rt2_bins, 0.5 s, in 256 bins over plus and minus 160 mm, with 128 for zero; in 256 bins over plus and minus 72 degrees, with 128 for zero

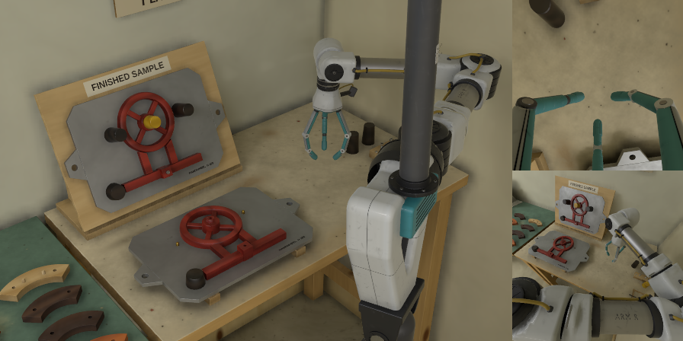R 391 -484 90, 0 1 -100, -49 87 1, 50, tips 0 -31 199, 27 16 199, -27 16 199. Base. Camera -320 1039 1141, 44 -71 -55, -86 -51 -2

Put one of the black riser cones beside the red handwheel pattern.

0 119 30 128 128 128 128 182 128 128 128 128 128 128 128 128 128 128 128 128
